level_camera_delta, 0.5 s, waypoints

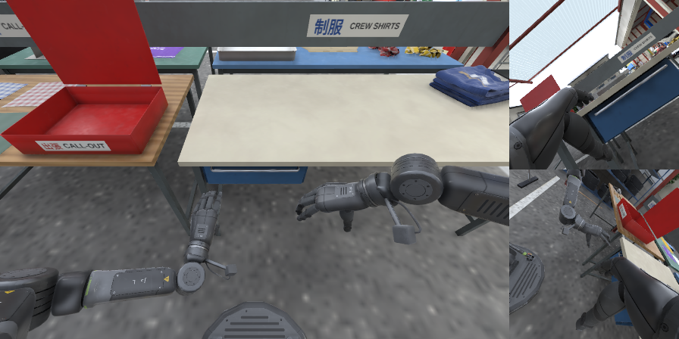R 173 463 235, -1 100 0, -95 -1 30, 96, tips 15 -12 123, 21 104 125, 4 106 126, -12 107 122, -28 104 102. L -126 596 342, 9 61 79, -7 79 -61, 96, tips 15 12 123, 21 -106 124, 4 -106 125, -12 -107 121, -28 -103 103. Base. Head 0 45. Camera 1360, 0 75 67, 100 0 0

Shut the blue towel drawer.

R502500498500501500500t500500500i500501500m500500500r500500500l500500500 L487488476496503500500t500500500i500500500m500500500r500499500l500499500 B500500500
